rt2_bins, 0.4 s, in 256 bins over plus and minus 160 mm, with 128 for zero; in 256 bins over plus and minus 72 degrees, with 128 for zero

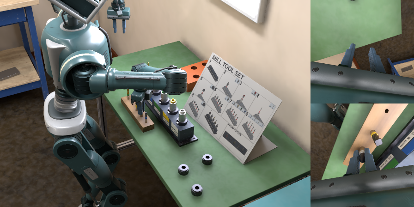R 273 -50 883, -1 0 -100, 53 85 0, 13. L 258 449 1027, -1 0 -100, -95 30 1, 34. Base. Camera 35 -1441 2014, 17 77 -61, 98 -21 0

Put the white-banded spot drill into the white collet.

0 128 128 137 128 128 128 255 128 128 128 128 128 128 177 128 128 128
